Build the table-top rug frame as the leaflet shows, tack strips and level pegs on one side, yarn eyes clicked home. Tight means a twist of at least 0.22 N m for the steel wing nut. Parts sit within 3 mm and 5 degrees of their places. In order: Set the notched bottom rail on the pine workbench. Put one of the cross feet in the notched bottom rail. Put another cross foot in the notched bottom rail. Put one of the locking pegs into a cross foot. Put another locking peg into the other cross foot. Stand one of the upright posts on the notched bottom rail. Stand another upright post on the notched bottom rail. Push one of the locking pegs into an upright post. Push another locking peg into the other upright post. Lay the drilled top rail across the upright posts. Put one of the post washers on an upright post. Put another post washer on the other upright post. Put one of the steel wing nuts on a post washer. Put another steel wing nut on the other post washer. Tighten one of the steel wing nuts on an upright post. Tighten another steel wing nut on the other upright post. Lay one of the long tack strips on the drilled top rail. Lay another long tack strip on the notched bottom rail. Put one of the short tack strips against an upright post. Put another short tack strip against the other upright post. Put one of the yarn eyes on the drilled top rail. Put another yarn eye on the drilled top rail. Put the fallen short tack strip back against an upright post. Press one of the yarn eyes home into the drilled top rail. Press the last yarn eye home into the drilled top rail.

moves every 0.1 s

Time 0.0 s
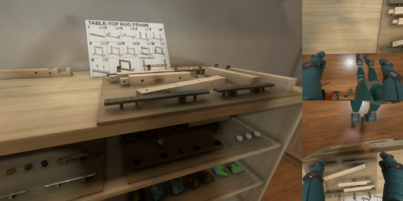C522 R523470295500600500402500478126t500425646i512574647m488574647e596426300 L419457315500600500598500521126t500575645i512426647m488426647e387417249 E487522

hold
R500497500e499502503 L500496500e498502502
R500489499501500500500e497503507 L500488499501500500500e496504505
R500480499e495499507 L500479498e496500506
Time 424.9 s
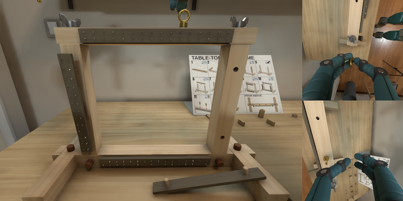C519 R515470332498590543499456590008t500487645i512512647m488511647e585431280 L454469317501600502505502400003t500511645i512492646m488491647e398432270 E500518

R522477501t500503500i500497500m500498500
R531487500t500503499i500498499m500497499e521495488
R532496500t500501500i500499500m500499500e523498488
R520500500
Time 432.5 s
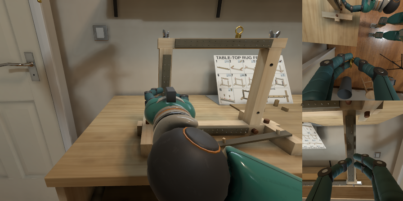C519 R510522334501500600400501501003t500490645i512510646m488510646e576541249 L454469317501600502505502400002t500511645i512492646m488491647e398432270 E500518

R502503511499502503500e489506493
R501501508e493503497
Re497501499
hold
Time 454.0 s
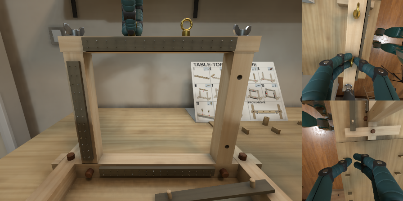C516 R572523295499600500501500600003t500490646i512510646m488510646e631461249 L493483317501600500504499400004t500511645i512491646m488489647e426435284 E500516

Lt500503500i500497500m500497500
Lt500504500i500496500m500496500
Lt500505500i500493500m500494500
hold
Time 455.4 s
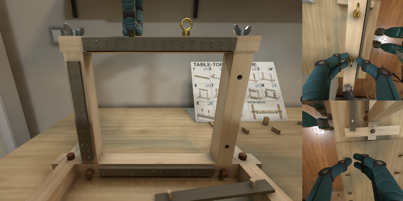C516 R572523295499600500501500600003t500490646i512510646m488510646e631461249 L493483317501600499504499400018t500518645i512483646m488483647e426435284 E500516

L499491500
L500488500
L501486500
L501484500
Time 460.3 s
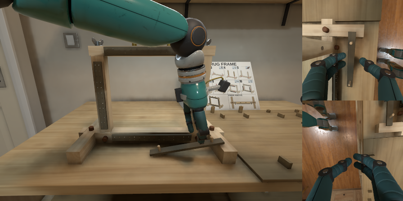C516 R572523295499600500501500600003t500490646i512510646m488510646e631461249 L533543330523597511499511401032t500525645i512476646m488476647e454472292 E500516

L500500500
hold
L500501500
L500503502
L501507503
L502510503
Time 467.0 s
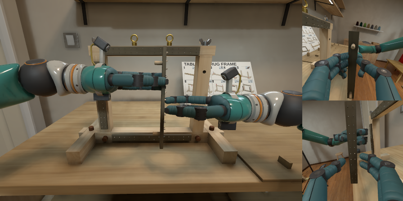C516 R511520317400499503503515599034t500474646i512525646m488525646e609522252 L505507319600502502503486401017t500517645i512483646m488483647e397516263 E500516

R492500501
R494500500
R496500500
R498500500
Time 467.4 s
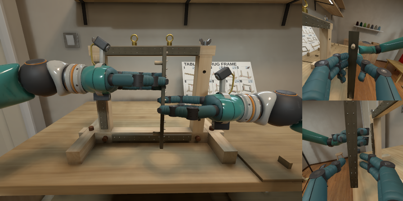C516 R508520317400499503503515599034t500474646i512525646m488525646e608522253 L505507319600502502503486401017t500517645i512483646m488483647e397516263 E500516

hold
hold
R501501500t500505500i500496500m500495500
hold
R501500501500500501500t500506500i500496500m500495500
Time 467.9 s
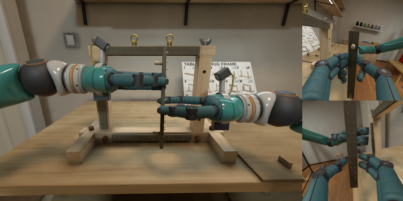C516 R508520317400499503503515599026t500478646i512522646m488521646e608522253 L505507319600502502503486401017t500517645i512483646m488483647e397516263 E500516

Rt500506500i500496500m500495500
Rt500505500i500496500m500495500
Rt500503500i500496500m500495500
Rt500500499i500496501m500500499
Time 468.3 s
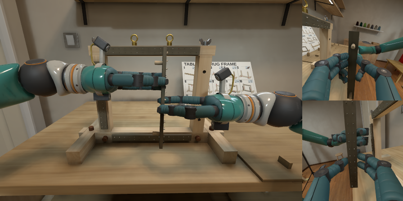C516 R508520317400498503503515599020t500481646i512518647m488518647e608523253 L505507320600502502503486401017t500517645i512483646m488483647e397516263 E500516

Rt500503499i500499500m500499499
Rt500508497i500497498m500495498
Rt500513496i500493497m500491498
Rt500515494i500491496m500489496
Ri500491497m500489497
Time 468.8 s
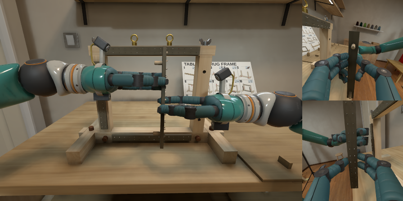C516 R508520317400498503503515599017t500483645i512517646m488517647e608523253 L505507320600502502503486401017t500517645i512483646m488483647e397516263 E500516

Rt500513495
hold
Lt500491497i500508498m500509497
Lt500497499i500503499m500503499
Lt500501500i500499500m500499500
Lt500502500i500498500m500498500
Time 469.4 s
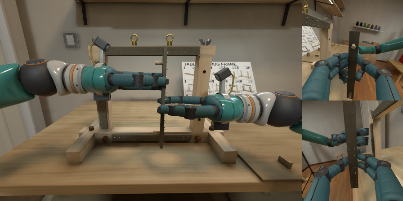C516 R508520317400498503503515599017t500483645i512517646m488517647e608523253 L505507320600502502503486401019t500518646i512482646m488482647e397516263 E500516

Lt500503500i500497500m500497500
Lt500504500i500496500m500496500
Lt500509500i500491500m500491500
Li500493500
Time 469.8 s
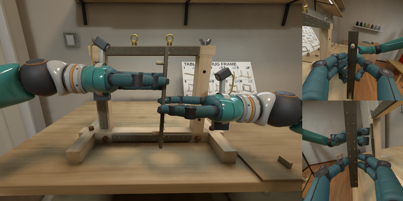C516 R508520318400498503503515599017t500483645i512518646m488517647e608523253 L505507319600502502502486401027t500522646i512479647m488478647e397516263 E500516

L500500500i500495500
hold
hold
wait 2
L498500500
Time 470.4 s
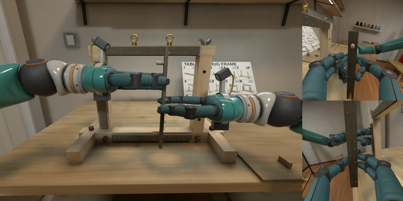C516 R508520318400498503503515599017t500483645i512518646m488517647e608523253 L505507319600502502503486401040t500529646i512472647m488472647e397515263 E500516

L496500500
L493500499
L489499499
L485499500
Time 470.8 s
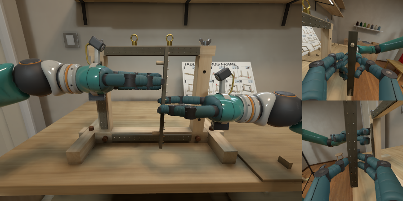C516 R508520318400498503503515599017t500483645i512518646m488517647e608523253 L503507319600502502503486401040t500529646i512472647m488472647e395515261 E500516

L481499500
L478500499
L479500499
L488499500
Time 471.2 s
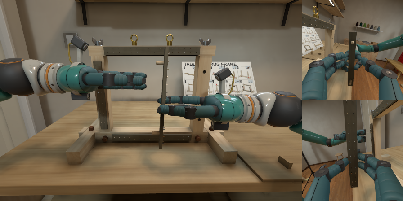C516 R508520318400498503503515599017t500483645i512518646m488517647e608523253 L493507319600502502503486401040t500529646i512472647m488472647e391515258 E500516

L496500500
L500500500
hold
R501500499499501500500 L500498500500500501500e497494502
R504497496493504503500 L496492497501501508500e488477505
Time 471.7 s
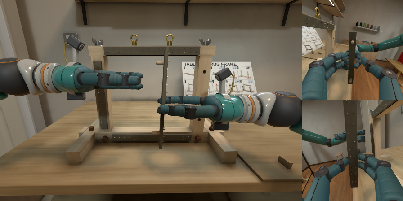C516 R508520317400498504503516599017t500483645i512518646m488517647e608523252 L492507319600503502503486401040t500529646i512472647m488472647e390514258 E500516

R507493492486507508500 L492484494501502516500e480457510
R510490489479510512500e509514469 L489476491501502525500e477437514
R513490488474512514500e506521460 L486472490502502531500e482426515
R514489489473513516500e501523457 L485468489502503533500e491425514
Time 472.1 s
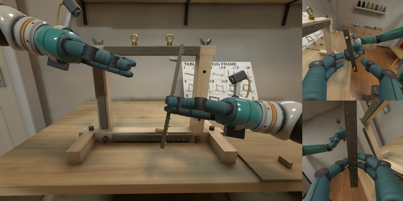C516 R513516314403486520512545588017t500483645i512518646m488517647e612528240 L488498315593536500504489401040t500529646i512472647m488472647e381489263 E500516

R514492491473512518500e496523457 L485469489502503533500
R513493494473511519500e491522460 L485469489502503533500
R512494496474510520500e490519463 L486469489502503533500
R512495497475509521500e487517466 L487469489501502533500
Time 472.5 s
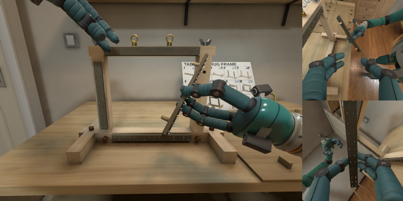C516 R519513311412475541509576565017t500483645i512518646m488517647e609537223 L481487311569572498503494400040t500529646i512472647m488472647e385463269 E500516

R512496498475509522500e485517468 L487468489502502533500
R512497500475509523500e481516470 L487468489502503533500
R512499502476508524500 L488471489502503532500
R512498504478508525500 L491474490502503527500e533463508
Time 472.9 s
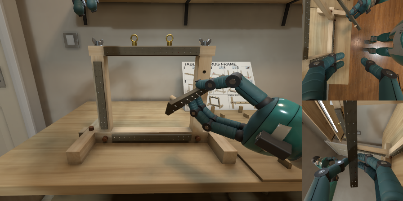C516 R525511312432467565481594528017t500483645i512518646m488517647e602544210 L474473306521598499502499400040t500529646i512472647m488472647e399443275 E500516

R512501505478508525500i500490497m500488496 L493482492501502521500e526467502
R511501506479507526500 L495490495500501512500e513479498
R511501508480507527500
R511503510481508527500e474510490
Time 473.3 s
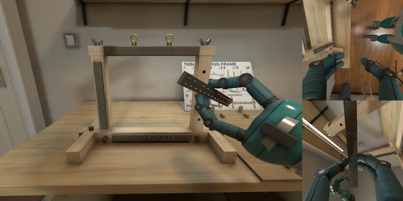C516 R530512314450467580451587505017t500483645i512518646m488517647e593548203 L471468303501600500500500400040t500529646i512472647m488472647e405434275 E500516

R511504512482508527500
R511504513483508529500
R511505514483508529500e472508502
R511506515484509529500e470507504
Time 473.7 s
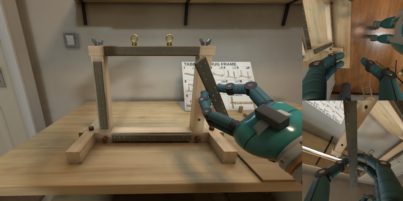C516 R537515321476476594416554492017t500483645i512518646m488517647e581552201 L471468303501600500500500400040t500529646i512472647m488472647e405434275 E500516

R511507517485510529500e462508507
R511508520486510529500e455507510
R511509523487510528500
R508506525490508522500
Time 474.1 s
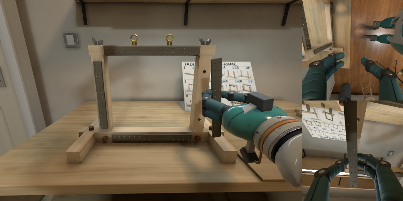C516 R542518330497491600401511498017t500483645i512517646m488517647e563554206 L471468303501600500500500400040t500529646i512472647m488472647e405434276 E500516

R505505525494505514500
R503502521497503507500
R502500515
R501500507
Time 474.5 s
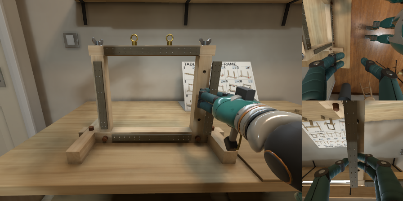C516 R544520338503497600400497503017t500483645i512517646m488517647e557554214 L471468303501600500500500400040t500529646i512472647m488472647e405434275 E500516

R501500502
hold
hold
R495499502500498499500
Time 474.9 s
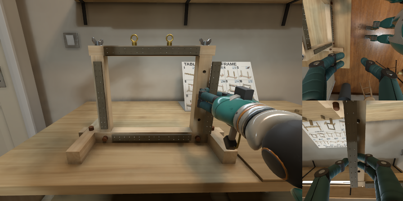C516 R544520339503497600400498503017t500483645i512517646m488517647e557554215 L471468303501600500500500400040t500529646i512472647m488472647e405434276 E500516

R491499504501496499500
R491500505
R493500504
R495499504
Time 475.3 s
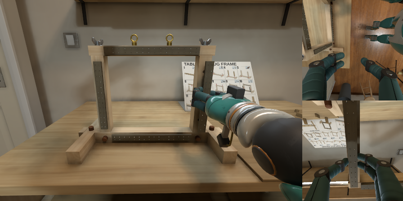C516 R540520341500496600400498500017t500483645i512517646m488517647e557554217 L471468303501600500500500400040t500529646i512472647m488472647e405434276 E500516

R498499504
R499500503t500512496i500490496
R500500502
R501500502
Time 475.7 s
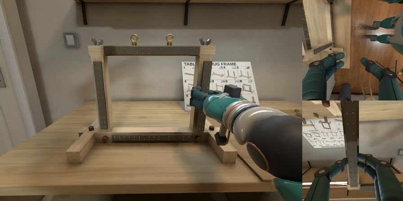C516 R540519342500496600400499500017t500483646i512517646m488517647e557554218 L471468303501600500500500400040t500529646i512472647m488472647e405434276 E500516

hold
hold
R499499500
R499500501
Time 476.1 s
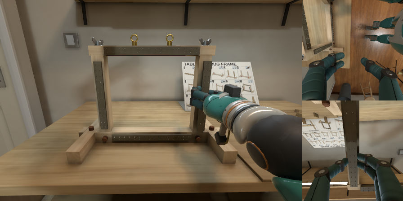C516 R540519343500497600400499500017t500483646i512517646m488517647e557554219 L471468303501600500500500400040t500529646i512472647m488472647e405434276 E500516

hold
hold
hold
R500500502
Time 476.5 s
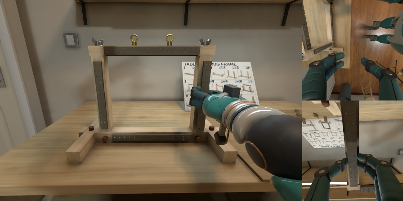C516 R540520343500496600400499500017t500483646i512517646m488517647e557554219 L471468303501600500500500400040t500529646i512472647m488472647e405434276 E500516

R500500504
R500501503503500500500
R500502502506500500500
R500501501505500500500
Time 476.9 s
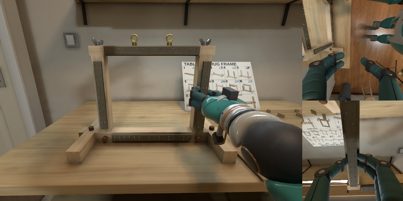C516 R540520344500491600400498500017t500483646i512517646m488517647e555553219 L471468303501600500500500400040t500529646i512472647m488472647e405434276 E500516

R500500500
hold
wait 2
R500499500501500500500
hold
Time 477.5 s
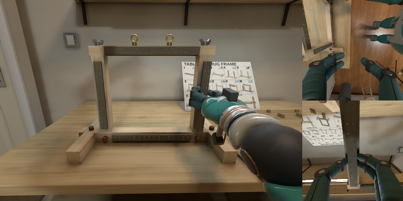C516 R540520344500490600400498500017t500483646i512517646m488517647e554553218 L471468303501600500500500400040t500529646i512472647m488472647e405434276 E500516

R500500500502500500500
R500500501503500500500
L500500500
R499500500501500500500t500513495i500492498
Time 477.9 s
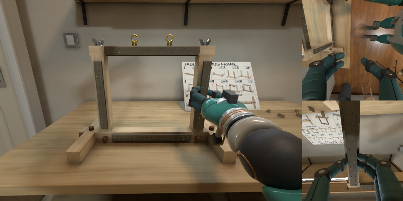C516 R540520344500487599400498500017t500483646i512517646m488517647e553553217 L471468303501600500500500400040t500529646i512472647m488472647e405434276 E500516

hold
hold
R500500501
hold
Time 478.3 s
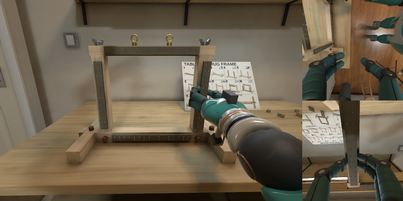C516 R540520344500487599400498499017t500483646i512517646m488517647e553553217 L471468303501600500500500400040t500529646i512472647m488472647e405434276 E500516

hold
hold
hold
L513507504505500500500t500495500i500505500m500506500e506492499
L527514509510500500500e514491503
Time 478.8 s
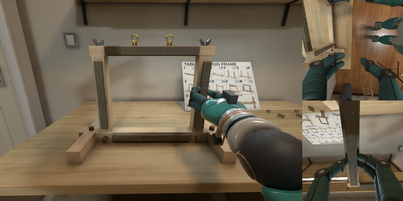C516 R540520344500487599400498500017t500483646i512517646m488517647e553553217 L475470305501600505500505400035t500526646i512474647m488474647e406433275 E500516

R500500500 L538519513514501501500t500495500i500505500m500506500e524494509
L545524516517500501500t500495500i500505500m500506500
L549525517519500500500t500495500i500505500m500506500
L549526517519500499500t500495500i500505500m500506500
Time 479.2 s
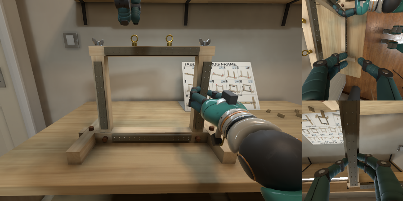C516 R540520344500487599400498500017t500483646i512517646m488517647e552553217 L495481312500596529499529404022t500520646i512480647m488481647e419432281 E500516

L549525516519500499500t500495500i500505500m500506500
L550526516520500499500t500495500i500505500m500506500
L550526517520500500500t500495500i500505500m500506500
L550526517519500500500t500495500i500505500m500505499
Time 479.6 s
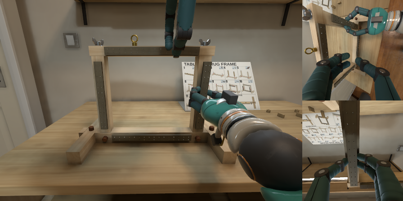C516 R540520344500487599400498500017t500483646i512517646m488517647e552553217 L516492320500584555499555416010t500514646i512486647m488488647e438436286 E500516

L549526517519500499500t500496500i500505500
L548526517519501499500t500496499i500503499m500504499
L543524519518501500500t500499500i500502500m500501500
L536520520515500500500
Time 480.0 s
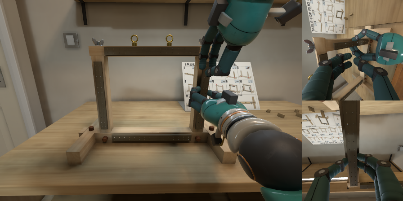C516 R540520344500487599400498500017t500483646i512517646m488517647e552553217 L534501326501568573499573432003t500510645i512490646m488491646e461444287 E500516

L522511519509500499500
L508504517504500499500
L500500514
L499500510e501499500
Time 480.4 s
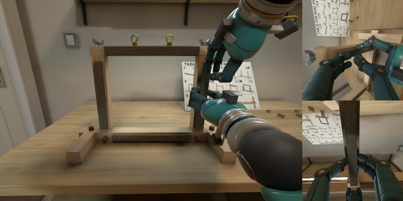C516 R540520344500487599400498500017t500483646i512517646m488517647e553553217 L540504334501562578500578438004t500511646i512490647m488491646e467448286 E500516

L500500506
hold
hold
L500500502
L501500505501499500500
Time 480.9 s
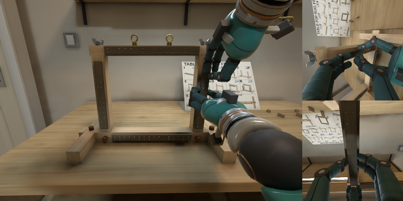C516 R540520344500487599400498499017t500483646i512517646m488517647e553553217 L540504335501562578500578438004t500511646i512490647m488491646e467447286 E500516

L501500506
L500500505
L499500504
hold
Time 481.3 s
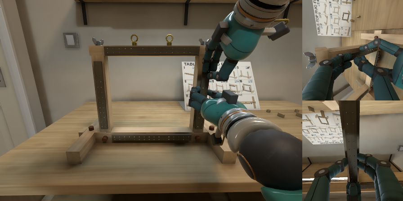C516 R540520344500487599400498499017t500483646i512517646m488517647e553553217 L541504337501561579500579439004t500511646i512490647m488491646e468448286 E500516

L500500501
L500500501
hold
hold
Rt500507498i500496499m500494498
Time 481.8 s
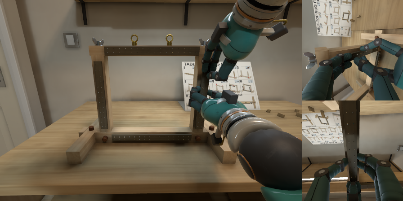C516 R540520344500487599400498499017t500483646i512517646m488517647e553553217 L541504338501561579500579439004t500511646i512490647m488491646e468448286 E500516

Rt500499500i500499500m500499500 L500499501
R500500499t500498500i500502500m500502500 L500499502
R500500497t500498500i500503500m500503500 L500500502
R500500493t500497500i500504500m500504500 L500500502
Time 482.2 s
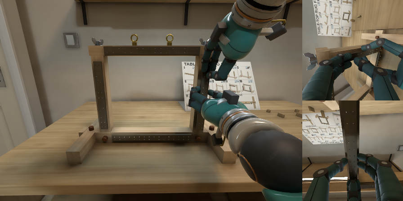C516 R540520343500487599400498499022t500480646i512519646m488519647e553553217 L541504339501561579500579439004t500511646i512490647m488491646e468448286 E500516

R500500491t500495499i500506500m500505500 L500500503
R500500491i500503500
R501500492i500502500 L500500502
hold
